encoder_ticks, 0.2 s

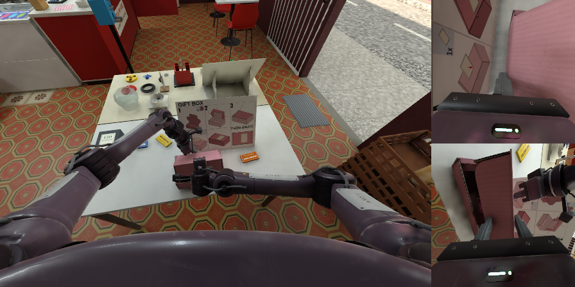R joints 43 20 -92 101 -3 -75 -2, 446 66 160, 65 11 -75, 74 12 66, 50. L joints 52 20 -62 49 -65 -17 20, 572 111 78, 5 -30 -95, -99 -16 -1, 0. Torso joints 835. Base. Head 0 55. Camera 128 1 795, 57 0 -82, 0 -100 0
2534,2277,1007,3199,2009,1197,2023,50,2635,2277,1341,2601,1314,1851,2275,0,835,0,0,2048,2047,2674

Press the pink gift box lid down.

2557,2274,962,3180,2041,1217,2038,50,2636,2275,1341,2598,1313,1852,2274,0,835,0,0,2048,2046,2674
